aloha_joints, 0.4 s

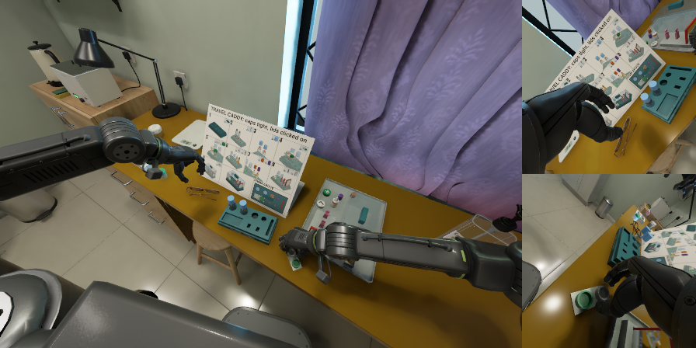R joints 67 41 -108 121 40 -37 26, 349 -23 774, 0 0 -100, 31 95 0, 34, tips 12 16 104, 20 63 105, 6 63 105, -8 33 56, -18 33 50. L joints 83 90 -88 130 79 -50 14, 421 298 964, 0 0 -100, -87 48 0, 33, tips 12 -16 105, 20 -62 105, 5 -62 106, -8 -34 55, -18 -32 50. Torso joints 702. Base. Head 14 49. Camera 129 20 1370, 64 16 -75, 25 -97 0
[1.455, 1.579, -1.533, 2.267, 1.372, -0.875, 0.241, 0.41, 0.012, -0.016, 0.105, 0.020, -0.062, 0.105, 0.005, -0.062, 0.106, -0.008, -0.034, 0.055, -0.018, -0.032, 0.050, 1.164, 0.717, -1.888, 2.108, 0.703, -0.653, 0.446, 0.43, 0.012, 0.016, 0.104, 0.020, 0.063, 0.105, 0.006, 0.063, 0.105, -0.008, 0.033, 0.056, -0.018, 0.033, 0.050, 0.702, 0.000, 0.000, 0.000, 0.251, 0.849]

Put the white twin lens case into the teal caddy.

[1.455, 1.579, -1.533, 2.267, 1.371, -0.875, 0.241, 0.41, 0.012, -0.017, 0.105, 0.020, -0.062, 0.106, 0.005, -0.062, 0.106, -0.008, -0.034, 0.055, -0.018, -0.032, 0.050, 1.153, 0.716, -1.889, 2.098, 0.691, -0.646, 0.444, 0.43, 0.012, 0.016, 0.104, 0.020, 0.063, 0.105, 0.006, 0.063, 0.105, -0.008, 0.033, 0.055, -0.018, 0.033, 0.049, 0.703, 0.000, 0.000, 0.000, 0.248, 0.848]
